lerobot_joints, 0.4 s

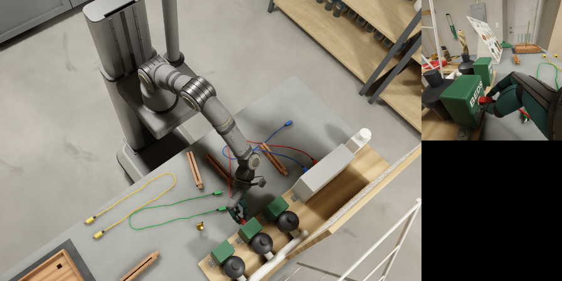R joints -2 52 10 91 86 -56 18, 625 -53 64, 76 -13 -64, -18 -98 0, 5, tips 9 26 104, 14 50 106, 5 38 53. Torso joints 564. Base. Camera 766 -372 1350, -32 30 -90, 63 78 4
{"j1.pos": -2.4, "j2.pos": 52.2, "j3.pos": 9.9, "j4.pos": 91.0, "j5.pos": 85.7, "j6.pos": -56.1, "j7.pos": 18.3, "grip.pos": 6, "thumb_x.pos": 9.4, "thumb_y.pos": 26.5, "thumb_z.pos": 103.6, "index_x.pos": 13.6, "index_y.pos": 49.8, "index_z.pos": 105.8, "middle_x.pos": 5.4, "middle_y.pos": 37.9, "middle_z.pos": 52.9, "t1.pos": 564.3, "forward.pos": 0.0, "left.pos": 0.0, "turn_left.pos": 0.0}

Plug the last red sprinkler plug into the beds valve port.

{"j1.pos": 0.0, "j2.pos": 37.8, "j3.pos": 8.5, "j4.pos": 110.1, "j5.pos": 73.9, "j6.pos": -48.6, "j7.pos": 24.9, "grip.pos": 19, "thumb_x.pos": 10.9, "thumb_y.pos": 18.6, "thumb_z.pos": 103.7, "index_x.pos": 12.8, "index_y.pos": 59.2, "index_z.pos": 105.3, "middle_x.pos": 5.5, "middle_y.pos": 38.4, "middle_z.pos": 54.9, "t1.pos": 564.4, "forward.pos": 0.0, "left.pos": 0.0, "turn_left.pos": 0.0}
